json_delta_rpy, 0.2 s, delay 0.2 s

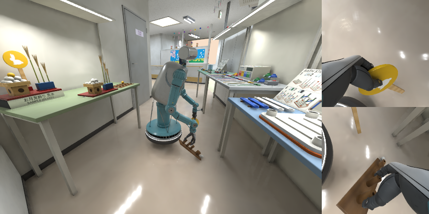R 299 -256 244, -59 -24 -77, 73 27 -63, 78, tips 15 4 125, 21 97 127, 4 95 126. L 399 198 255, -2 -66 -75, 13 -75 65, 4, tips 16 -38 125, 22 -56 125, 4 -57 125. Base. Camera 224 -1296 1036, -18 91 -37, 98 19 -1

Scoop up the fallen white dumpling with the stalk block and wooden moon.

{"right": {"position": {"x": 8.4, "y": 2.4, "z": 0.1}, "grip": 0.66}, "left": {"grip": 0.00}}
